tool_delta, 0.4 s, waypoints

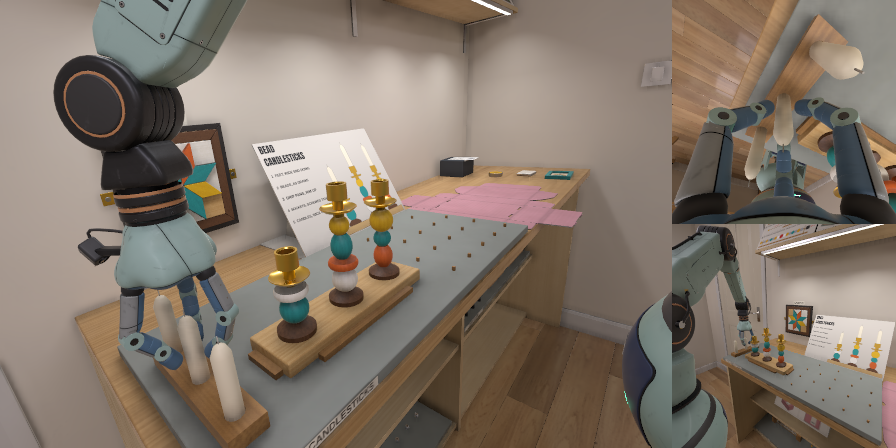R -180 226 307, 1 100 0, 66 0 75, 28, tips 0 -21 147, 19 11 146, -20 11 146. Base. Camera 1109, -3 31 95, 100 9 0

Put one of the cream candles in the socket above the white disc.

R500500509500500500491t500505500i496498500m504498500 B500500500
